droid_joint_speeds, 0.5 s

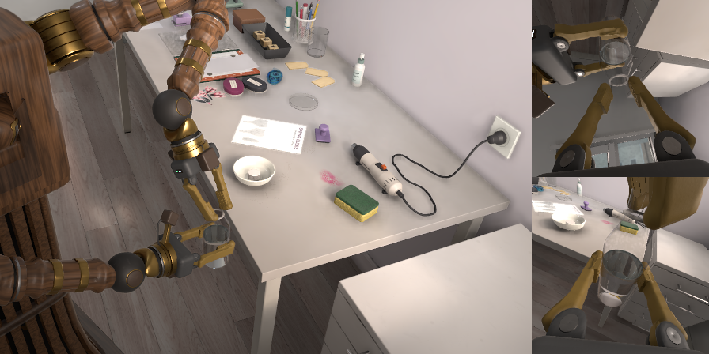R joints 69 -8 69 61 56 -17 21, 449 288 87, 13 98 -18, 99 -13 0, 51. L joints 132 55 34 133 56 56 -88, 451 283 175, 53 6 -85, -11 99 0, 27. Torso joints 379. Camera 989 -260 865, -49 62 -62, 74 67 8

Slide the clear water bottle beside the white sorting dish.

[0.00, 0.00, 0.00, 0.00, 0.00, 0.00, 0.00, 0.53, -0.01, -0.01, 0.00, 0.00, 0.00, 0.00, 0.00, 0.79, 0.000]
